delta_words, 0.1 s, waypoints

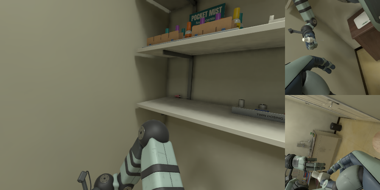R -176 378 176, 16 -32 -93, -69 64 -34, 7, tips 13 25 104, 13 51 105, 6 38 52, -8 36 46. L -221 417 -9, -1 100 0, -25 0 -97, 66, tips 12 0 104, 20 -79 106, 5 -79 105, -8 -34 55. Base. Head -70 10. Camera 890, 0 17 98, 100 0 0

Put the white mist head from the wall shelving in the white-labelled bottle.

R down 2 tipaway 0 close 7t501514495i503485494m500500500r500500500 L near 1 cw 1t500501500i500500500m500501500r500500499 B500500500 E501500
